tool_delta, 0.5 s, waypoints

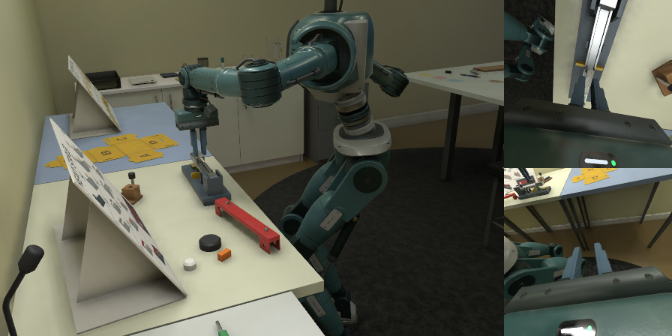R 242 399 1856, -76 47 -46, -52 0 86, 25. L -164 428 1214, 0 100 0, -94 0 -35, 12. Base. Camera 524, -1 37 93, 100 4 0

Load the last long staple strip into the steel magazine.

L503500519501501501497 B500500500
